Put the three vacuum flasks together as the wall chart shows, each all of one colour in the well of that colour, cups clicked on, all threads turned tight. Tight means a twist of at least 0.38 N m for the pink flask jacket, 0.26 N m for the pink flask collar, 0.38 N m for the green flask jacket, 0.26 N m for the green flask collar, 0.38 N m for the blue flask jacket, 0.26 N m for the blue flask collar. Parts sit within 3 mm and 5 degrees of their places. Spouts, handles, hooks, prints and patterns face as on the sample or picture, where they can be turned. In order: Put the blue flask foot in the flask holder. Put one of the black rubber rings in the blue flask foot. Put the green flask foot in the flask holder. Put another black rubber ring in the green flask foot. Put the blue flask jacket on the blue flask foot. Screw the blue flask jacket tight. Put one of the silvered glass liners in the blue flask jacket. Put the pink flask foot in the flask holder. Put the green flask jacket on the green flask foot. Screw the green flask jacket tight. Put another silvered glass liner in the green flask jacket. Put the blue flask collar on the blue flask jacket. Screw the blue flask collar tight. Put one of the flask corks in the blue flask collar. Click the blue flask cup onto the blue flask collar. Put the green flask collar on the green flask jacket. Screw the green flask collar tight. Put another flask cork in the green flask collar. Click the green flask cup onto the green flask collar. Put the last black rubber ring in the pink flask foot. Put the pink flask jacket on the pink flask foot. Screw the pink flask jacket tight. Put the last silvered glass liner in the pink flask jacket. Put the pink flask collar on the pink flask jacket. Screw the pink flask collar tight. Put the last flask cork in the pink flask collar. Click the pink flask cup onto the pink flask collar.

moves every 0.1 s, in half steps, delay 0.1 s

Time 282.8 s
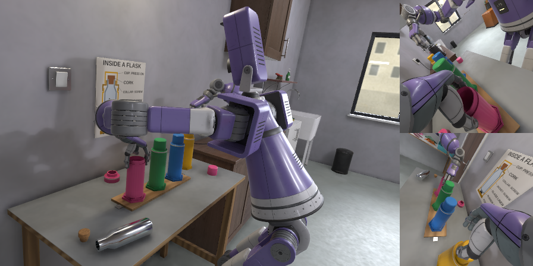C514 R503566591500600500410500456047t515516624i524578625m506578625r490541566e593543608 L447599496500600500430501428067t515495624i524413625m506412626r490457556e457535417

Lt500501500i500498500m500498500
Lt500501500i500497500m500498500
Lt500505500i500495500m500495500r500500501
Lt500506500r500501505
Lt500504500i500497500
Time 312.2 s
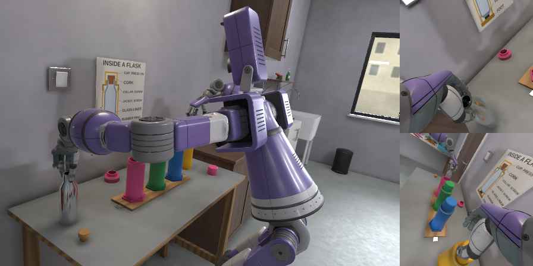C514 R503566591500600500410500456047t515516624i524578625m506578625r490541566e593542608 L401597449500600500569500428032t515478624i523430626m506431625r490460566e477539390

Lt500498500i500502500m500499500
Lt500492499i500504499m500501499r500500499
L500498500t500491499i500505499m500502499r500500497
L500494500t500491498i500505499m500504499
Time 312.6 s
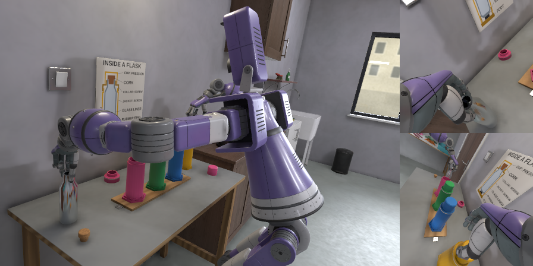C514 R503566591500600500410500456047t515516624i524578625m506578625r490541566e593542608 L401597449500600500569500428031t515477624i524431626m506432625r490460566e477539390

L502482502500502500500t501490498i499506499m500505499r500500497
L506466505500506500500t501489497i499507498r500500497
L516448516500508500500t501488497m500505498
L529434531500508500500t501487497i499508498m500506498r500500497
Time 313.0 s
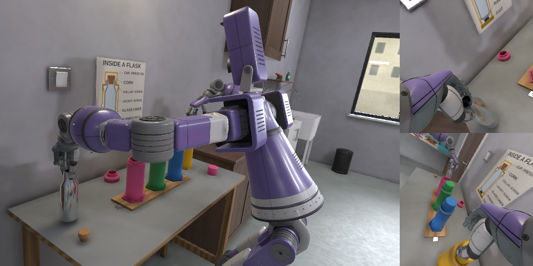C514 R503566590500600500410500456047t515516624i524578625m506578625r490541566e593542608 L402592450500600500567500426029t515476624i524432625m506432625r490460562e478538389

L540430542500506500500t502485497
L545432547500506500500i499509498m499507498r500499497
L549432551500506500500t502483496i499510498m499508498r500499497
L551436553500508500500
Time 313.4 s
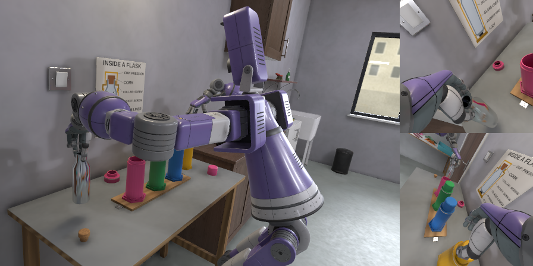C514 R503566591500600500410500456047t515516624i524578625m506578625r490541566e593542608 L411577459500600500563500423029t515476624i524432625m506433625r490459558e478536389

L553438554500508500500r500499498
L551440553500506498500
Re502500500 L553440556500506498500e480486518
L553442556500508500500
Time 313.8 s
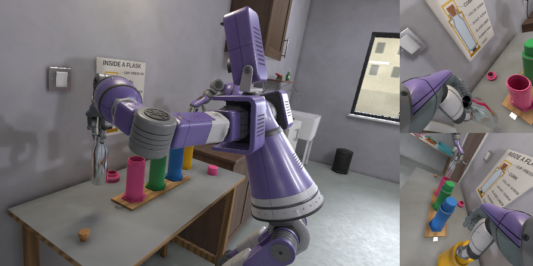C514 R503566590500600500410500456047t515516624i524578625m506578625r490541566e593542608 L422564471500600500559500419028t515476624i524432626m506433625r490458556e475534392

L553442554500508500500
L553444554500508498500
L553444556500508498500
L554450558500506500500
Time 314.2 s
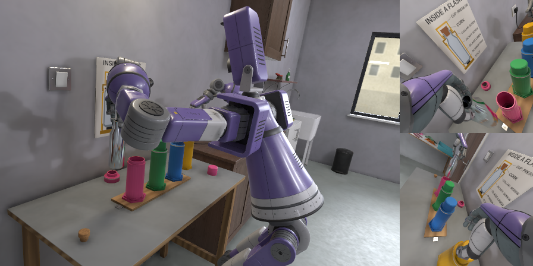C514 R503566590500600500410500456047t515516624i524578625m506578625r490541566e593542608 L434551483500600500555500416028t515476624i524432626m506433625r490458556e469531398

L556462558500506500500e470478539
L553478554500508500500e474482536
L536502538500508498500e484492520
L520520522500506498500
